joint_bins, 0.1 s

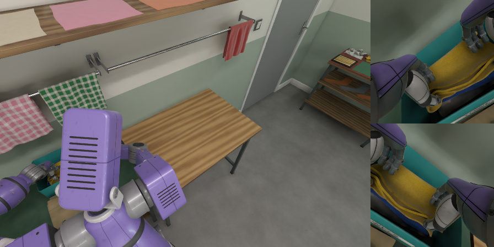R joints 82 8 -66 85 23 -85 59, 570 64 94, -1 0 -100, 100 8 -1, 40, tips 15 19 124, 21 74 125, 4 74 126, -13 74 122. L joints 111 52 -105 103 49 -53 67, 569 206 96, -1 0 -100, -100 2 1, 38, tips 15 -20 125, 21 -73 125, 4 -74 125, -12 -74 122. Torso joints 437. Base. Camera -209 -94 1052, 52 -40 -75, -59 -81 2

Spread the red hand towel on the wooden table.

128 128 128 128 129 127 127 115 128 127 128 128 128 128 128 128 128 128 128 128 129 128 128 127 131 127 126 114 128 128 128 128 128 128 128 128 128 128 128 128 128 128 128 128
